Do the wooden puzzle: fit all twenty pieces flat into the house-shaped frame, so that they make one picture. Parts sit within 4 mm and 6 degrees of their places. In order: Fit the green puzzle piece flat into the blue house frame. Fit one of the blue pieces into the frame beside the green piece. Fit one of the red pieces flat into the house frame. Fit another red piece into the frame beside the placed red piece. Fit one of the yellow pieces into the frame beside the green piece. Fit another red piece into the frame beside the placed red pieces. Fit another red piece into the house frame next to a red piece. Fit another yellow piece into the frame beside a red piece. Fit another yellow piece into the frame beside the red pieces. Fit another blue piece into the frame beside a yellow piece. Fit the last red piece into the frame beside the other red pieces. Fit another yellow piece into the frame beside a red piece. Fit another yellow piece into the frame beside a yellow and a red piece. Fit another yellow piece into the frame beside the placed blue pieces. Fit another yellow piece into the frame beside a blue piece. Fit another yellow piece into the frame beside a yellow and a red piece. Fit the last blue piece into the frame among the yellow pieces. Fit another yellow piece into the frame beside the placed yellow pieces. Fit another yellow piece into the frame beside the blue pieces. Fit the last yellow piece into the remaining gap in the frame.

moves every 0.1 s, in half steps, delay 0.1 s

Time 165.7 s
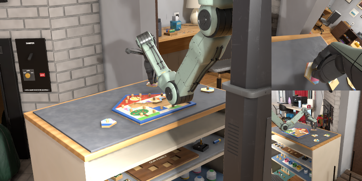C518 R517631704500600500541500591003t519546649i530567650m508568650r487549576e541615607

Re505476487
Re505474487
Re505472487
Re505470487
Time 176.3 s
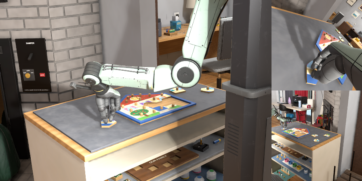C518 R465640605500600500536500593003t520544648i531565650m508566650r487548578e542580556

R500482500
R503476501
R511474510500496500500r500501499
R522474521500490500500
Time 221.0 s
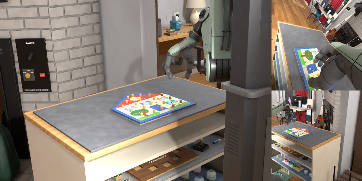C518 R542602622500600501402500521049t520522649i531590650m508590650r487549579e567573539

hold
hold
hold
hold
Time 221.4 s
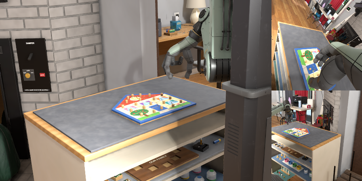C518 R542601622500600500402500521049t520522649i531590650m508590650r487549579e567573539

hold
hold
hold
hold
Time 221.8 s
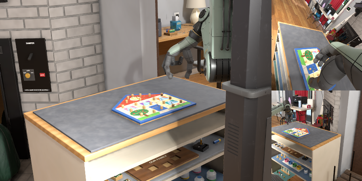C518 R542601622500600500402500521049t520522649i531590650m508590650r487549579e567573540

done
